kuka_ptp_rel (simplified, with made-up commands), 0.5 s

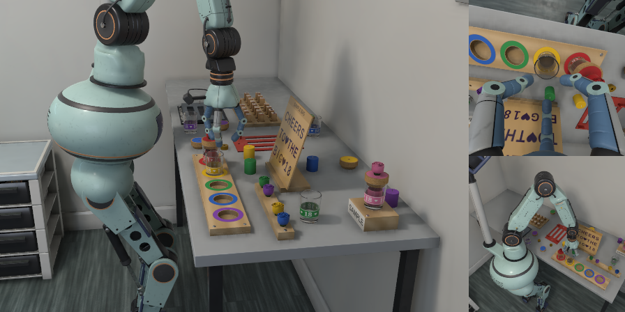R joints 47 26 131 16 19 -131, 230 -273 115, 0 0 -100, 36 93 0, 50, tips 0 -33 146, 28 16 146, -29 17 146. Torso joints 290. Base. Camera 41 -1601 594, 15 92 -37, 99 -16 1

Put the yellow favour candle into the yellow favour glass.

PTP_REL {A1 -15.88, A2 -0.12, A3 -3.31, A4 -5.65, A5 1.60, A6 27.94}
GRIP(51.8)
SET_thumb({thumb_x 0.0, thumb_y -3.3, thumb_z 0.7})
SET_index({index_x 4.2, index_y 2.4, index_z 1.5})
SET_middle({middle_x -4.5, middle_y 1.6, middle_z 1.7})
